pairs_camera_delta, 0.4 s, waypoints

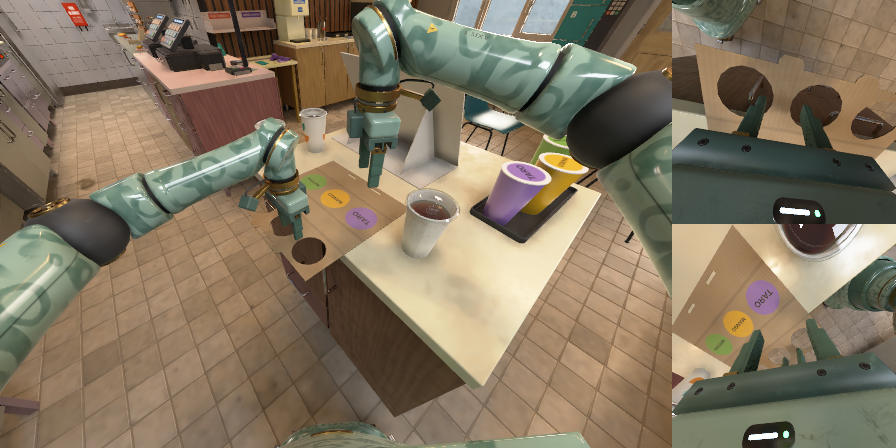R 65 -107 450, 0 70 72, 17 71 -69, 60. L -108 9 545, 0 71 71, -64 -54 54, 48. Base. Camera 434, 0 -70 -71

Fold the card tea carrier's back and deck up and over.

R: position x=+0 y=+0 z=+0 | L: position x=+7 y=+24 z=+26 rotation rx=+0.2 ry=+0.5 rz=+0.4 | base forward=+0 left=+0 turn_left=+0.0
